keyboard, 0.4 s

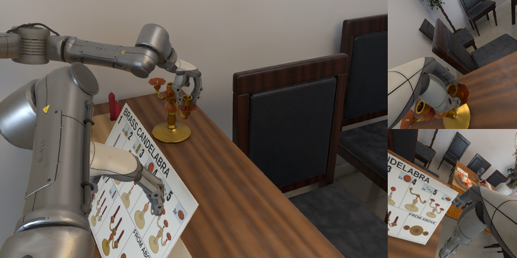R -117 517 572, 1 100 1, 97 -1 25, 104, tips 9 -10 133, 25 112 135, 7 113 135, -11 113 131. L -7 631 1174, -1 100 1, -80 0 -61, 25, tips 15 -30 134, 25 -72 135, 7 -71 134, -11 -44 64. Base. Camera 806, 1 53 85, 100 -2 0

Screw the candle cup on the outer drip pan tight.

R> w1 L> f1 w1 e44 x15 thumb 0 0 -1 index 0 1 -1 ring 0 -1 -3
